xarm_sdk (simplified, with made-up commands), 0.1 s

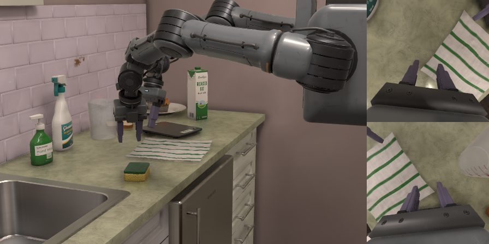R 648 -280 873, 10 33 -94, 95 -33 -1, 46. L 626 -97 872, 18 -29 -94, -84 -54 1, 46. Base. Camera -31 1371 1278, 30 -93 -22, -95 -31 0
right.set_servo_cartesian([648.4, -279.6, 872.5, -179.4, -20.1, 70.8])
right.set_gripper_position(412)
left.set_servo_cartesian([626.3, -96.5, 872.0, 179.6, -19.9, -57.2])
left.set_gripper_position(413)
base.move(0.0, 0.0, 0.0)

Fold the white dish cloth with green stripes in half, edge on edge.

right.set_servo_cartesian([647.4, -277.8, 849.8, -178.9, -19.8, 70.1])
right.set_gripper_position(213)
left.set_servo_cartesian([626.9, -96.2, 849.4, 179.6, -19.8, -57.5])
left.set_gripper_position(214)
base.move(0.0, -0.1, 0.0)
